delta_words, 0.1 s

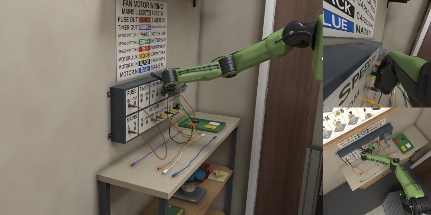R 24 373 1696, -26 82 50, 44 -36 82, 0, tips 14 37 105, 18 57 109, 7 45 62, -10 43 56. Base. Camera 647, 1 25 97, 100 -2 0

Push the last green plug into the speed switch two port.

R left 3 away 2 tipaway 0t506519488i505480485m500500500r500500500 B500500500
